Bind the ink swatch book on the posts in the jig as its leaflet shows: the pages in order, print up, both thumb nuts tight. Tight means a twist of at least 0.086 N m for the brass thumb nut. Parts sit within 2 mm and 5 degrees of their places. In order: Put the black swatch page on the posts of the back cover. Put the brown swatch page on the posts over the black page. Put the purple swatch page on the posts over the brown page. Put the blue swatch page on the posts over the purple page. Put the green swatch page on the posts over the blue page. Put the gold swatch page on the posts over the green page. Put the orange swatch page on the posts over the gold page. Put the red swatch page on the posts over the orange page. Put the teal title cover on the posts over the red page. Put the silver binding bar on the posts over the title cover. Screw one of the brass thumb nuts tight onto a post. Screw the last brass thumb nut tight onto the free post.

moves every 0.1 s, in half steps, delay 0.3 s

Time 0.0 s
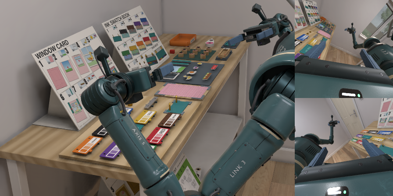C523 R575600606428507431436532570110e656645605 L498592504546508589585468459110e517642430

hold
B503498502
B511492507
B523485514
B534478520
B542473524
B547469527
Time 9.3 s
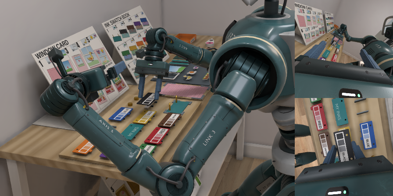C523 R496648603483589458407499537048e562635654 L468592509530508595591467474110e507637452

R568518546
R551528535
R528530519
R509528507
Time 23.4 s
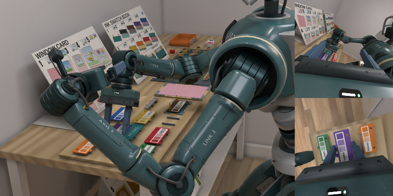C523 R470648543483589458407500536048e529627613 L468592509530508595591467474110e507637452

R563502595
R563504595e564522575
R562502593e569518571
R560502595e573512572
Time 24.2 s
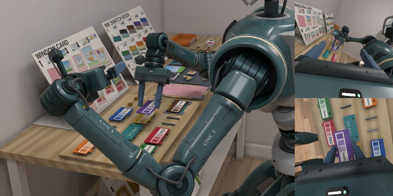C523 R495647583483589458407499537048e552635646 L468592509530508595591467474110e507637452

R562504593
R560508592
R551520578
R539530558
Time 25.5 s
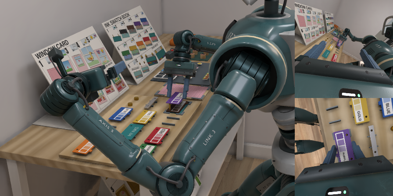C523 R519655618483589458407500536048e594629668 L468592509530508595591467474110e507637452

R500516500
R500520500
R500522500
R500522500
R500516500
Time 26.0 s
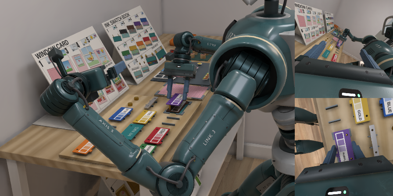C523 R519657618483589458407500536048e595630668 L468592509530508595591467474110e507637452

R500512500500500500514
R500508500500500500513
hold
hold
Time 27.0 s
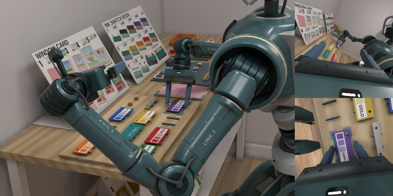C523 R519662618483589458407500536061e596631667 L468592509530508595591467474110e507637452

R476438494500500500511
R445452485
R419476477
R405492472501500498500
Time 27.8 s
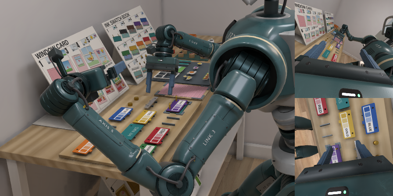C523 R500648613484589458407500536072e574631663 L468592509530508595591467474110e507637452

R407508476502500501500
R425518480
R444528484502502501500
R469532494
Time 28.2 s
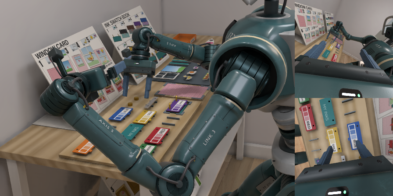C523 R480649607485589458407501536072e555629654 L468592509530508595591467474110e507637452

R488528499
R499518502
hold
hold
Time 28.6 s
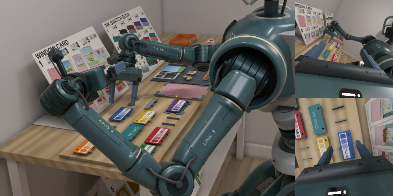C523 R469654604484590459407501537072e547628647 L468592509530508595591467474110e507637452

hold
R499510502
R499520504
R499526504
R500526503
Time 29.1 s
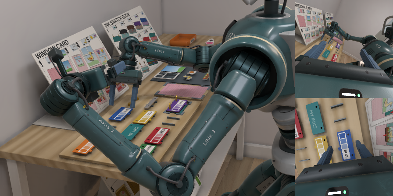C523 R469656605484590459407500537072e547628647 L468592509530508595591467474110e507637452

R500522500
R500514500500500500476e502510494
R500506500
R500502503
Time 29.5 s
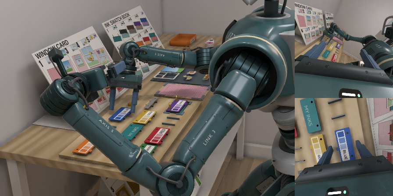C523 R469661605484590459407500537072e548630647 L468592509530508595591467474110e507637452

R500500503
hold
hold
hold
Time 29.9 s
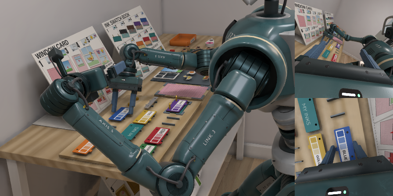C523 R469662606484590459407500537056e549631646 L468592509530508595591467474110e507637452

R500500500500500500504
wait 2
R500482500
R502462501
R510442503
R525438507
R555454515
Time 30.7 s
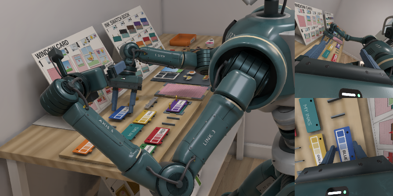C523 R469660606484590459407500537055e549631646 L468592509530508595591467474110e507637452

R583478524
R596494526
R599500526e581518543
R599502526e585514538
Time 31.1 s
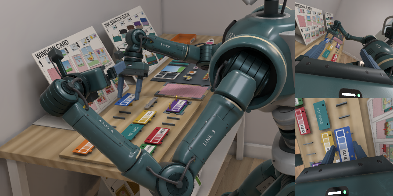C523 R478649608483590459407499537055e551628651 L468592509530508595591467474110e507637452

R599502526e590506537
R599502526
R594506525
R580514521
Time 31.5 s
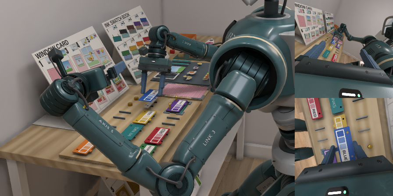C523 R499649614483590459407499537055e568631661 L468591509530508595591467474110e507637452

R561524517
R534528509
R513524503
R504516501
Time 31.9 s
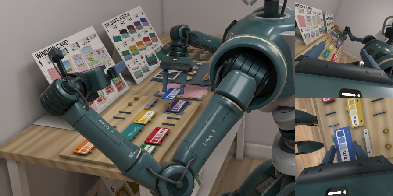C523 R517651619483590459407500537055e589629668 L468591509530508595591467474110e507637452

hold
hold
hold
R498504499
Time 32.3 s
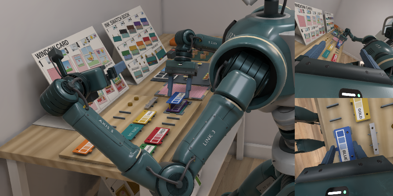C523 R520655619484590459407500537055e595629669 L468592509530508595591467474110e507637452

R498510499
R500516500
R500518500
R500520500
R500520500
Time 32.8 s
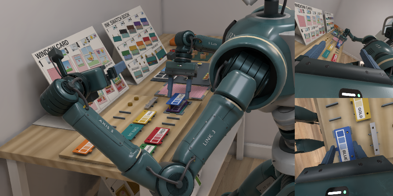C523 R520656619484590459407500537055e595629668 L468592509530508595591467474110e507637452

R500516500
R500510500500500500514
R500506500500500500513
hold
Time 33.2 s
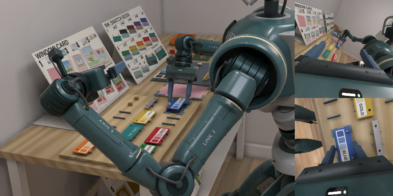C523 R520660619484590459407500537055e597630668 L468592509530508595591467474110e507637452

hold
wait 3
R500482500
R498460499
R496440492
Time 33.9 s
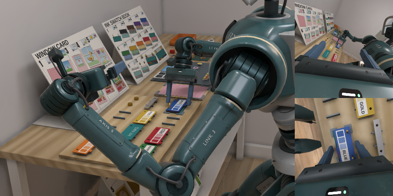C523 R520662619484590459407500537068e597630668 L468592509530508595591467474110e507637452

R493432479500500500504
R482448451
R473472421
R466490403
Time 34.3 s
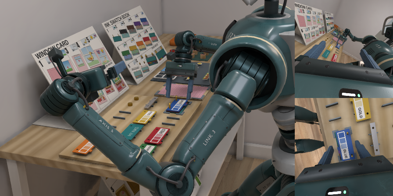C523 R520654619484590459407500537068e595629668 L468592509530508595591467474110e507637452

R466496400
R466498400
R468500401e415524439
R468500401
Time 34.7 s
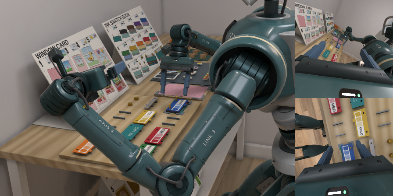C523 R515647604484590459407500537072e578632664 L468592509530508595591467474110e507637452

R468500401
R466500403
R466500400
R466498400
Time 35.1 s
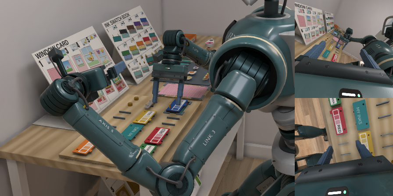C523 R508647582484590459407500537072e560637652 L468592509530508595591467474110e507637452

R468498401e443496420
R466500403e449494420
R466500403e454488419
R466504403e460486421
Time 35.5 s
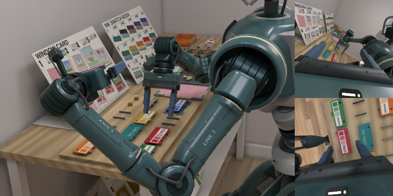C523 R501647561485590459407501537072e545636637 L468592509530508595591467474110e507637452

R470510408e469486425
R475524428500500503500e483496441
R482536451
R491538475
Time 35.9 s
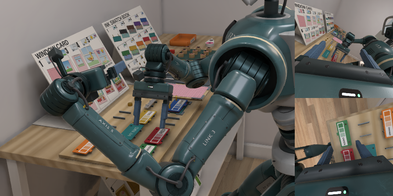C523 R493647540485590459407501537072e535634619 L468591509530508595591467474110e507637452

R497530490
R500516500
hold
hold
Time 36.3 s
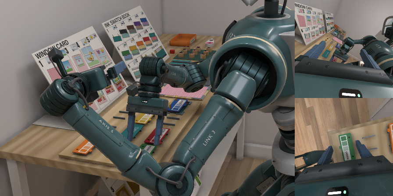C523 R490653528484590460407500537072e533634610 L468592509530508595591467474110e507637452

R500500500
R499502502
R496512502
R496522502
R498526503
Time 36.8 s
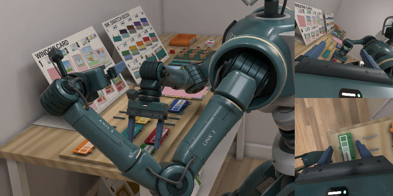C523 R490655528484590460407499537072e533635610 L468592509530508595591467474110e507637452

R498526503
R499522502
R500516500500498500476
hold
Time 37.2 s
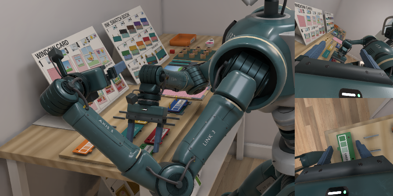C523 R489659529484590460407500537072e534636611 L468592509530508595591467474110e507637452

R500502503
hold
hold
hold
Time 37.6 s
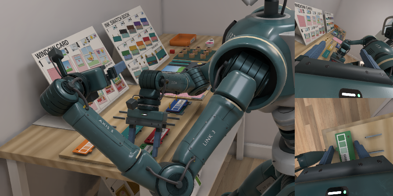C523 R489663529484590459407500536060e535638611 L468592509530508595591467474110e507637452

hold
R500500500500500500504
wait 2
R500480500
R502456501
R504434508
R509428525e487478510
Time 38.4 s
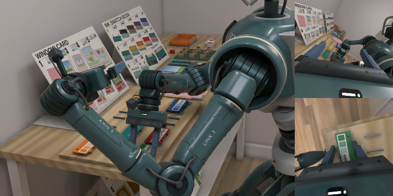C523 R489662529484590460407500536055e535638611 L468592509530508595591467474110e507637452

R519448558e506494538
R528478588500502497500
R534494603
R537500605
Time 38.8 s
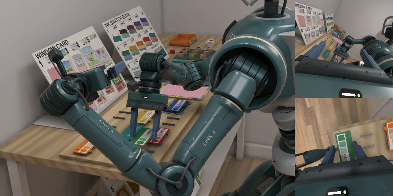C523 R490649533484590459407499536055e532633612 L468592509530508595591467474110e507637452

R537502605
R537504605e560512579
R535502605e565510576
R535502605e571502575
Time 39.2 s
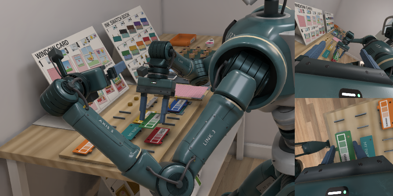C523 R498647554484590459407500537055e540635629 L468592509530508595591467474110e507637452

R537502605e576496574
R537502605e582492571
R536502604e585486566
R536502604e589480559
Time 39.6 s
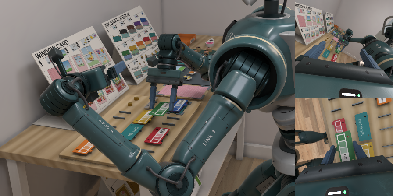C523 R505647577484590459407500537055e554637646 L468591509530508595591467474110e507637452

R536504604e592474554
R534508600e591474546
R528518585
R523530566
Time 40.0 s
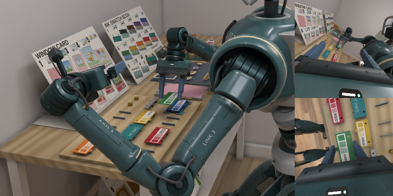C523 R512647596484590459407500537055e572634660 L468591509530508595591467474110e507637452

R513534535
R505530514
R500518503
hold
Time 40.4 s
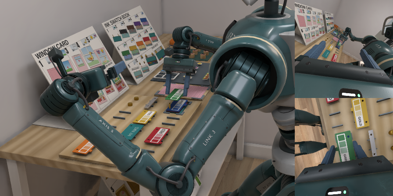C523 R518651615484590459407500537055e590629668 L468592509530508595591467474110e507637452

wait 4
R500500497
hold
hold
hold
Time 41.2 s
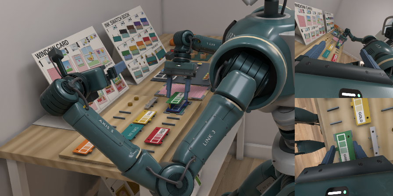C523 R519655616484590460407500537055e592630668 L468592509530508595591467474110e507637452

R500504500500498500500
R500510500
R500514500
R500516500
R500518500
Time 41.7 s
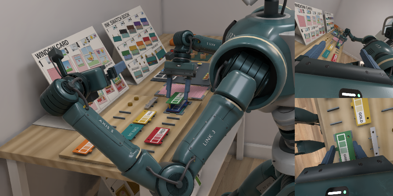C523 R519655616484590460407500536055e592630668 L468592509530508595591467474110e507637452

R500518500
R500514500
R500510500500500500514
R500506500500500500513
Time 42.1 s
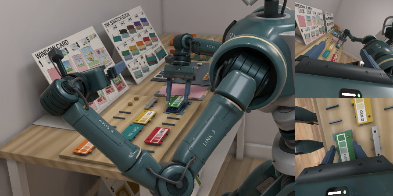C523 R519658616485590459407500536055e593631667 L468592509530508595591467474110e507637452

R500504500
hold
hold
hold
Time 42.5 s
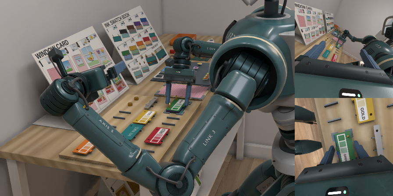C523 R519661616485590459407500536066e594631667 L468592509530508595591467474110e507637452

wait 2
R500480500
R498458499
R483444489
R462444473
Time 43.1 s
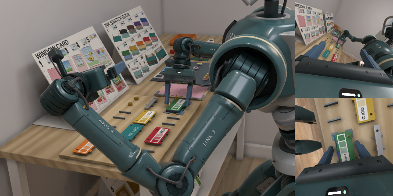C523 R519661616485590459407500536068e594631667 L468592509530508595591467474110e507637452

R438464457503500500500
R420486443
R414498438501500498500
R415504439501502498500
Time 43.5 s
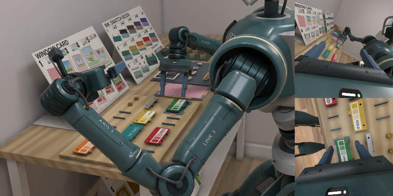C523 R513650612484590460407500536068e585630667 L468592509530508595591467474110e507637452

R426514448503502500500
R443524459
R467528477
R486528492
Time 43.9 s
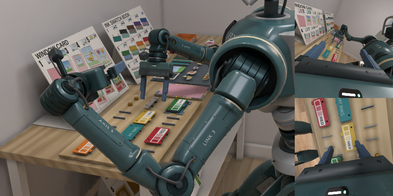C523 R496650599486591461407501536068e563632657 L468592509530508595591467474110e507637452

R497518500
R500508500
hold
hold
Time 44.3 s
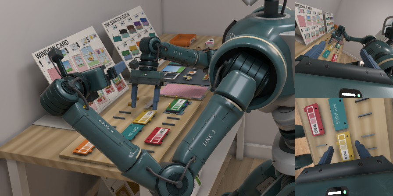C523 R489655595485591462407501537068e557634652 L468592509530508595591467474110e507637452

R500510500e504510495
R500522503
R500528503
R500526503
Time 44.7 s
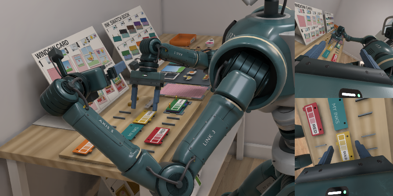C523 R489656595485591462407500537068e557634652 L468592509530508595591467474110e507637452

R500522500
R499514502500500500473
R500506503
hold
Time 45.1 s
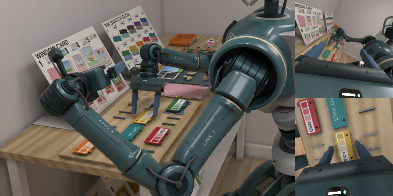C523 R489661596485591462407500537068e559637651 L468592509530508595591467474110e507637452

hold
hold
hold
hold
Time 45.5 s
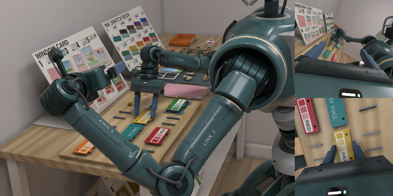C523 R489662596485591462407500537049e560637651 L468592509530508595591467474110e507637452

hold
R500480500500500500504
R502458501
R514440511
R532438525
R557458544
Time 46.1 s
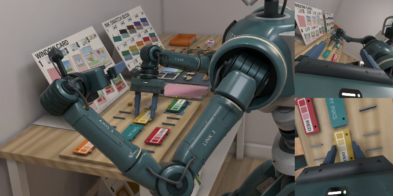C523 R489661596485591462407500537048e559637651 L468592509530508595591467474110e507637452

R577486557
R587500565e596498546
R585504563
R575512556
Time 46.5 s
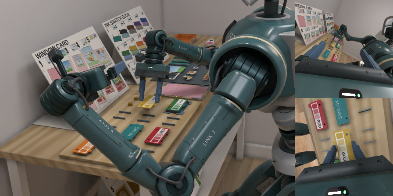C523 R496649601485591462407500537048e563632657 L468592509530508595591467474110e507637452

R560518544
R538524527
R516526512
R505518504
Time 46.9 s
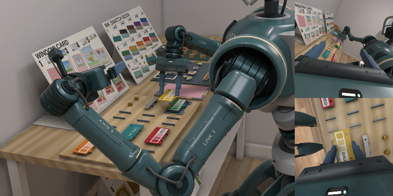C523 R514650614485591462407500537048e583630666 L468592509530508595591467474110e507637452

hold
hold
hold
R500504500
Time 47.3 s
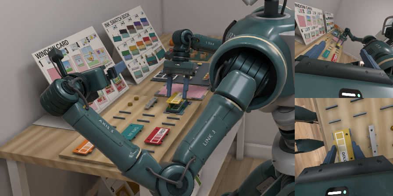C523 R519654618485591462407500537048e592629668 L468592509530508595591467474110e507637452

R500510500
R502520501
R502526501
R500522500
R500514500500500500514
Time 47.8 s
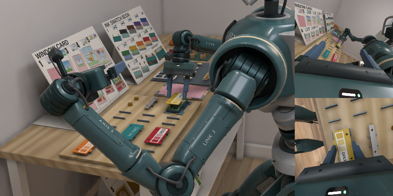C523 R519656618485591462407500537048e592629668 L468592509530508595591467474110e507637452

R500506500500500500513
R499504502
hold
hold
